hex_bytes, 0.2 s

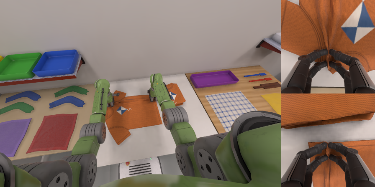R 106 772 481, 0 100 1, 14 1 -99, 0, tips 19 -9 144, 18 7 143, -18 9 144, -18 -7 143. L -249 772 431, 1 100 1, 14 0 -99, 1, tips 18 9 144, 18 -8 144, -18 -8 144, -18 9 144. Base. Head -8 55. Camera 1605, 0 82 57, 100 0 0

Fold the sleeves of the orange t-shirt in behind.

8057FD7EE800800800FFF8008008008008008008008008008008008008007FF7DB800800800FFF8007FA7F48008027F280080F7F28007F27F2800800800800800
